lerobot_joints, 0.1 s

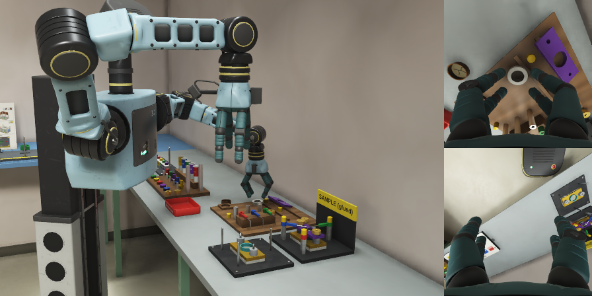R joints -10 132 32 109 -45 91 125, 389 -270 381, 0 0 -100, 0 100 0, 112, tips 19 -66 131, 19 66 131, -19 66 131, -19 -66 131. L joints 99 94 -118 102 -97 68 2, 377 499 56, 5 3 -100, 99 -15 4, 38, tips 19 27 131, 19 -27 131, -19 -27 131, -19 27 131. Torso joints 663. Base. Camera 509 -1156 566, -16 97 -20, 99 16 1
{"right_j1.pos": -9.8, "right_j2.pos": 132.3, "right_j3.pos": 31.6, "right_j4.pos": 108.9, "right_j5.pos": -45.2, "right_j6.pos": 90.5, "right_j7.pos": 124.9, "right_grip.pos": 100, "right_thumb_x.pos": 18.6, "right_thumb_y.pos": -65.9, "right_thumb_z.pos": 131.2, "right_index_x.pos": 18.6, "right_index_y.pos": 65.7, "right_index_z.pos": 131.2, "right_middle_x.pos": -18.6, "right_middle_y.pos": 65.7, "right_middle_z.pos": 131.2, "right_ring_x.pos": -18.6, "right_ring_y.pos": -65.7, "right_ring_z.pos": 131.2, "left_j1.pos": 98.7, "left_j2.pos": 94.0, "left_j3.pos": -118.3, "left_j4.pos": 102.5, "left_j5.pos": -97.4, "left_j6.pos": 68.5, "left_j7.pos": 1.8, "left_grip.pos": 34, "left_thumb_x.pos": 18.9, "left_thumb_y.pos": 27.1, "left_thumb_z.pos": 131.1, "left_index_x.pos": 18.6, "left_index_y.pos": -27.2, "left_index_z.pos": 131.4, "left_middle_x.pos": -18.6, "left_middle_y.pos": -26.9, "left_middle_z.pos": 131.1, "left_ring_x.pos": -18.6, "left_ring_y.pos": 26.8, "left_ring_z.pos": 130.8, "t1.pos": 662.6, "forward.pos": 0.0, "left.pos": 0.0, "turn_left.pos": 0.0}

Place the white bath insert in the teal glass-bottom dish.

{"right_j1.pos": -9.8, "right_j2.pos": 132.3, "right_j3.pos": 31.6, "right_j4.pos": 108.9, "right_j5.pos": -45.2, "right_j6.pos": 90.5, "right_j7.pos": 124.9, "right_grip.pos": 100, "right_thumb_x.pos": 18.6, "right_thumb_y.pos": -65.8, "right_thumb_z.pos": 131.2, "right_index_x.pos": 18.6, "right_index_y.pos": 65.7, "right_index_z.pos": 131.2, "right_middle_x.pos": -18.6, "right_middle_y.pos": 65.7, "right_middle_z.pos": 131.2, "right_ring_x.pos": -18.6, "right_ring_y.pos": -65.7, "right_ring_z.pos": 131.2, "left_j1.pos": 97.2, "left_j2.pos": 93.1, "left_j3.pos": -119.5, "left_j4.pos": 102.0, "left_j5.pos": -98.0, "left_j6.pos": 65.5, "left_j7.pos": -1.3, "left_grip.pos": 34, "left_thumb_x.pos": 19.0, "left_thumb_y.pos": 27.4, "left_thumb_z.pos": 131.2, "left_index_x.pos": 18.6, "left_index_y.pos": -27.8, "left_index_z.pos": 131.5, "left_middle_x.pos": -18.6, "left_middle_y.pos": -27.0, "left_middle_z.pos": 131.0, "left_ring_x.pos": -18.6, "left_ring_y.pos": 26.8, "left_ring_z.pos": 130.9, "t1.pos": 662.6, "forward.pos": -0.3, "left.pos": 0.1, "turn_left.pos": 0.0}
